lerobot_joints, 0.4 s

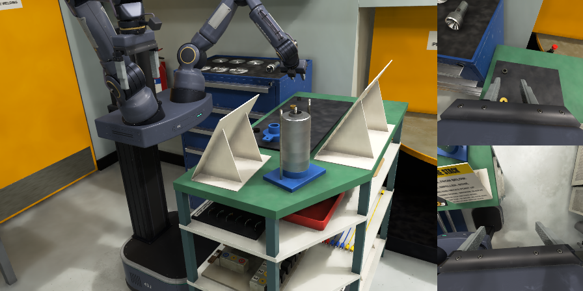R joints 11 -3 -5 90 -19 87 -16, 343 -401 1217, 0 0 -100, 0 -100 0, 110. L joints 18 33 2 102 -82 67 -47, 438 489 1005, -7 73 -68, 100 9 0, 42. Torso joints 588. Base. Camera 1067 -1106 1453, -52 75 -42, 84 54 -7
{"right_j1.pos": 11.4, "right_j2.pos": -3.0, "right_j3.pos": -5.0, "right_j4.pos": 90.3, "right_j5.pos": -19.4, "right_j6.pos": 87.0, "right_j7.pos": -16.2, "right_grip.pos": 100, "left_j1.pos": 17.6, "left_j2.pos": 33.3, "left_j3.pos": 2.3, "left_j4.pos": 101.8, "left_j5.pos": -81.7, "left_j6.pos": 66.6, "left_j7.pos": -47.1, "left_grip.pos": 39, "t1.pos": 588.0, "forward.pos": 0.0, "left.pos": 0.0, "turn_left.pos": 0.0}

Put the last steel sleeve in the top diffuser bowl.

{"right_j1.pos": 11.3, "right_j2.pos": -3.1, "right_j3.pos": -4.9, "right_j4.pos": 90.2, "right_j5.pos": -19.5, "right_j6.pos": 87.2, "right_j7.pos": -16.2, "right_grip.pos": 100, "left_j1.pos": 26.1, "left_j2.pos": 39.9, "left_j3.pos": -1.3, "left_j4.pos": 93.2, "left_j5.pos": -81.1, "left_j6.pos": 63.0, "left_j7.pos": -46.3, "left_grip.pos": 39, "t1.pos": 587.2, "forward.pos": 0.1, "left.pos": -0.1, "turn_left.pos": 0.0}
